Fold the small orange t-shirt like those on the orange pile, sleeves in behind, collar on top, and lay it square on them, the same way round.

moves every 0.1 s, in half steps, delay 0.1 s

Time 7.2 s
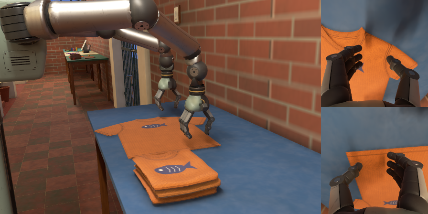C514 R534595534499600500403499475060t500461645i523538646m500538646r477538646e487486486 L507595634500600500597500525059t500539645i523462646m500462646r477462646e437494628

R500512504 L495514502
R500516504e501528515 L495516502
R500518504e501530515 L495516502
R501518503e498526516 L493518502
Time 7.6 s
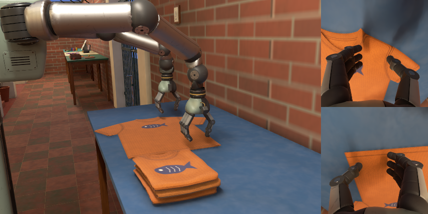C514 R534598535499600500403499475060t500461645i523538646m500538646r477538646e487489488 L507599635500600500597500525059t500539645i523462646m500462646r477462646e437497627

R499518502 L494518500
R498518499 L496518500
R498518499 L496518500
R498514499 L494516500
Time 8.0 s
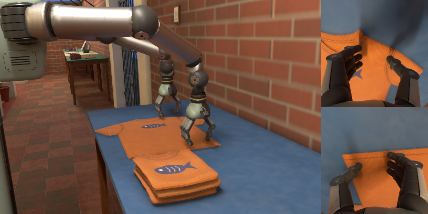C514 R535603535499600500403499475060t500461645i523538646m500538646r477538646e487493489 L507603635500600500597500525059t500539645i523462646m500462646r477462646e437500625

R496514500 L494512500
R496510500 L494510500
R497506501 L494508500
hold
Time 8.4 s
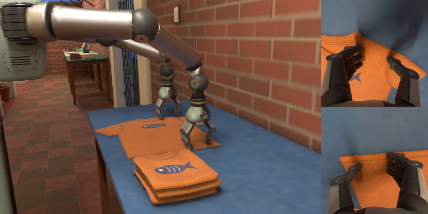C514 R535606535499600500403499475060t500461645i523538646m500538646r477538646e487496490 L507606635500600500597500525059t500539645i523462646m500462646r477462646e438503623

hold
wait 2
R496502499t500499500 L494500500
L494502500
L493504497
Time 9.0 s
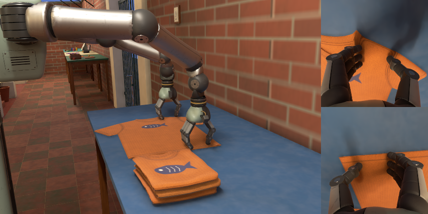C514 R535606535499600500403499475060t500461645i523538646m500538646r477538646e487496491 L507607635500600500597500525059t500539645i523462646m500462646r477462646e438504622

R497502501i500499501 L494502498
L494502500
hold
hold
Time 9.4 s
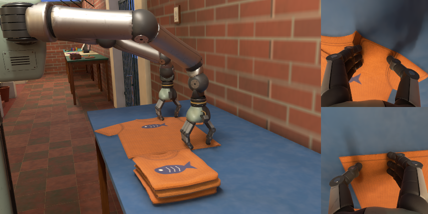C514 R535606535499600500403499475060t500460645i523538647m500538646r477538646e487496491 L507608635500600500597500525059t500539645i523462646m500462646r477462646e438505622

R496504499
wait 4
L494500500
L494502500
L494504500i500499500
Lm500499500
Rr500499501 Li500499501m500499501r500499501
Lt500501500
